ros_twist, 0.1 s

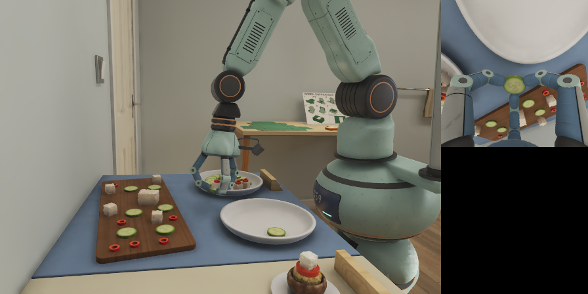R 407 85 54, 9 10 -99, 80 58 13, 33, tips 0 -25 132, 21 12 132, -21 12 132. Base. Camera 525 780 309, -17 -96 -20, -98 17 3

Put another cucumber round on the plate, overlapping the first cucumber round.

twist: {linear: {x: -0.153, y: 0.157, z: -0.001}, angular: {x: 0.07, y: -0.08, z: -0.29}}
gripper: {position: 0.018}
thumb: {thumb_x: 0.000, thumb_y: 0.000, thumb_z: 0.000}
index: {index_x: 0.000, index_y: 0.000, index_z: 0.000}
middle: {middle_x: 0.000, middle_y: 0.000, middle_z: 0.000}
cmd_vel: {linear: {x: 0.000, y: 0.000}, angular: {z: 0.00}}
